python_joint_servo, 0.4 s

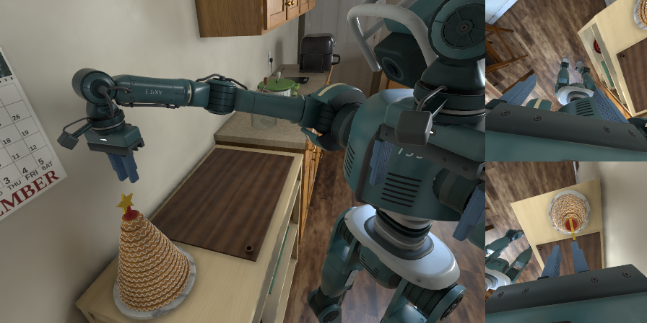R joints 106 27 -85 46 -88 109 -25, 597 -272 381, -1 0 -100, 70 -71 0, 22. L joints 152 45 -99 120 -35 99 -104, 245 155 470, 0 0 -100, 0 -100 0, 110. Torso joints 497. Base. Camera 552 310 715, -33 -78 -53, -90 43 -7
right.servo_j([1.848, 0.465, -1.476, 0.797, -1.541, 1.906, -0.429])
right.gripper.move(0.022)
left.servo_j([2.650, 0.794, -1.730, 2.099, -0.610, 1.729, -1.815])
left.gripper.move(0.110)
torso.move(0.497)
base.move(0.000, 0.000, 0.000)

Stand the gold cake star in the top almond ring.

right.servo_j([2.008, 0.734, -1.652, 1.343, -1.294, 1.854, -0.141])
left.servo_j([2.650, 0.792, -1.729, 2.095, -0.609, 1.731, -1.816])
torso.move(0.496)
